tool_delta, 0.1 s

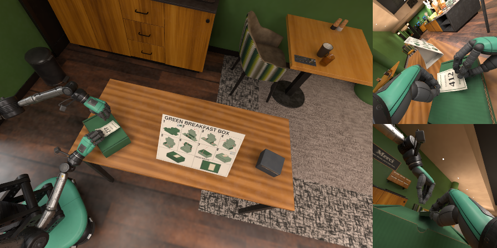R -398 958 450, 44 42 79, 38 -89 26, 0, tips 15 41 124, 22 51 126, 4 58 125, -13 56 121, -27 52 110. L -377 936 532, 20 98 -7, -91 21 35, 0, tips 15 -41 124, 21 -51 125, 4 -49 125, -13 -51 122, -27 -53 109. Base. Camera 1065, 8 87 48, 100 -9 0

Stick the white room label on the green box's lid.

R499499497499496502500t501504499i499496498m500499500r500500500l500500500 L512483510500500500501t500497499i500503499m500501499r500500500l500500500 B500500500
